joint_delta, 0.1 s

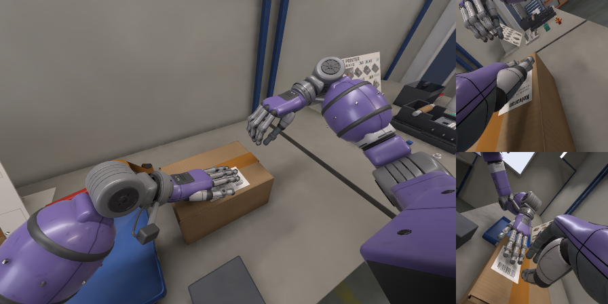R joints 57 55 -3 86 121 -101 -67, 438 -296 226, 3 45 -89, 1 89 45, 18, tips 15 30 124, 21 63 125, 4 63 125, -13 64 121. L joints 69 19 -56 112 59 -67 -9, 407 -116 111, 4 -21 -98, -17 96 -21, 31, tips 55 -104 74, 26 -143 97, 5 -155 100, -18 -145 97. Torso joints 433. Base. Head -29 41. Camera 159 -40 504, 66 -36 -65, -48 -88 0

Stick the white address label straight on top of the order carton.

R499500500502500501501501i500500500m500500500r500500500 L485486483474479521487501t500500500i500500500m500501501r500500501 B500500500 E499500
